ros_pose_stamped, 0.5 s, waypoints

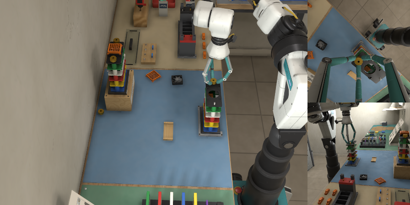R 267 -189 197, 0 0 -100, -22 98 0, 19, tips 0 -16 199, 13 7 199, -15 8 199. Base. Camera 435 868 1283, 5 -65 -76, -100 -4 -2
pose: {position: {x: 0.2666, y: -0.1891, z: 0.1972}, orientation: {x: -0.110, y: 0.994, z: 0.001, w: 0.000}}
gripper: {position: 0.0194}
thumb: {thumb_x: 0.0000, thumb_y: -0.0161, thumb_z: 0.1986}
index: {index_x: 0.0135, index_y: 0.0070, index_z: 0.1988}
middle: {middle_x: -0.0150, middle_y: 0.0081, middle_z: 0.1991}
base: {forward: 0.0000, left: 0.0000, turn_left: 0.000}

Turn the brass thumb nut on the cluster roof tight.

pose: {position: {x: 0.2667, y: -0.1890, z: 0.1979}, orientation: {x: 0.006, y: 1.000, z: 0.002, w: -0.001}}
gripper: {position: 0.0151}
thumb: {thumb_x: 0.0000, thumb_y: -0.0158, thumb_z: 0.1984}
index: {index_x: 0.0125, index_y: 0.0069, index_z: 0.1986}
middle: {middle_x: -0.0142, middle_y: 0.0069, middle_z: 0.1986}
base: {forward: -0.0001, left: -0.0005, turn_left: 0.000}
